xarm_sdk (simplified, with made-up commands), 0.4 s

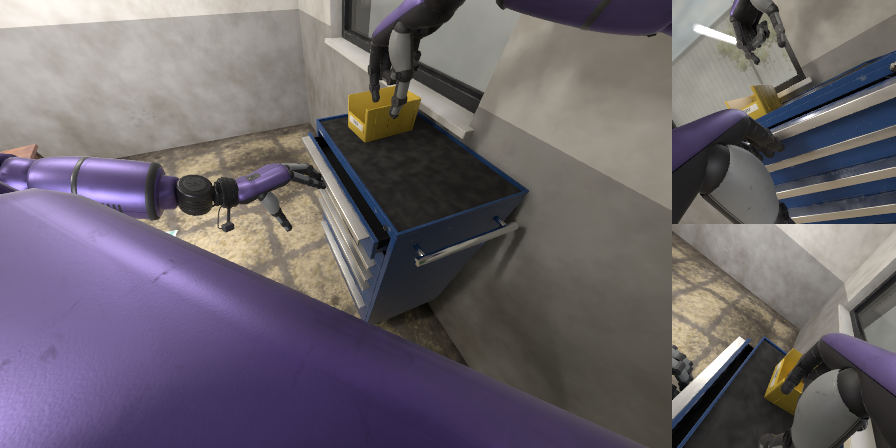R 811 181 309, 0 0 -100, 71 71 0, 51, tips 27 29 218, 27 135 219, 11 76 130, -17 70 115, -38 68 104. L 608 374 -2, 39 -39 -83, -80 31 -52, 168, tips 26 19 216, 36 -179 219, 7 -182 219, -22 -184 213, -49 -181 180. Camera 132 32 576, 58 26 -77, 41 -91 -1
right.set_servo_cartesian([810.7, 181.3, 308.6, 179.9, -0.1, 135.0])
right.set_gripper_position(256)
right.move_thumb(26.6, 28.5, 217.7)
right.move_index(26.5, 134.6, 219.0)
right.move_middle(10.9, 75.9, 129.9)
right.move_ring(-17.2, 70.1, 115.4)
right.move_little(-37.5, 68.4, 104.4)
left.set_servo_cartesian([608.3, 374.1, -2.0, -148.3, -11.0, -117.9])
left.set_gripper_position(850)
left.move_thumb(26.4, 18.9, 216.1)
left.move_index(36.3, -178.7, 219.5)
left.move_middle(6.8, -182.4, 219.4)
left.move_ring(-21.9, -184.0, 212.8)
left.move_little(-49.1, -180.8, 180.0)

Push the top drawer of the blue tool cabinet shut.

right.set_servo_cartesian([810.0, 181.4, 309.3, 179.9, -0.1, 135.1])
right.set_gripper_position(257)
right.move_thumb(26.4, 28.4, 217.7)
right.move_index(26.5, 134.8, 219.1)
right.move_middle(10.8, 76.0, 130.0)
right.move_ring(-17.2, 69.9, 114.8)
right.move_little(-36.5, 68.6, 104.4)
left.set_servo_cartesian([626.8, 355.9, -1.5, -143.0, -12.5, -119.0])
left.move_thumb(26.4, 18.7, 216.1)
left.move_index(38.0, -197.3, 212.3)
left.move_middle(6.9, -183.5, 219.2)
